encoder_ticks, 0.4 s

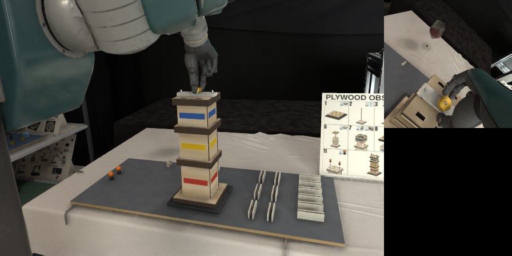R joints 119 55 -120 130 63 -63 77, 477 -131 357, -1 0 -100, 100 10 -1, 33, tips 15 23 124, 24 71 125, 6 71 125, -10 40 66, -21 39 60. Torso joints 756. Base. Camera -336 -407 498, 90 33 -29, 33 -94 -5
3406,2679,684,3528,2761,1328,2922,33,15,23,124,24,71,125,6,71,125,-10,40,66,-21,39,60,756,0,0,2048

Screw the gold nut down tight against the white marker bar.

3408,2749,672,3476,2921,1516,2470,33,16,23,124,24,71,125,6,72,125,-10,40,65,-21,39,60,756,0,0,2048
